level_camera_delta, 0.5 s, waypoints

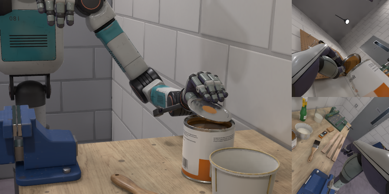R -158 56 824, 0 100 0, 30 0 -95, 93, tips 15 -10 122, 21 103 119, 4 105 123, -13 105 119, -28 101 98. L 147 237 910, 29 21 -93, 2 97 23, 0, tips 16 -42 121, 21 -58 122, 5 -53 124, -12 -52 120, -28 -53 107. Camera 379, 1 24 97, 100 -2 0

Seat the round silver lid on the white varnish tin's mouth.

R501500500 L503505498502505478500t499487495i500506498m499509495r500500500l500500500
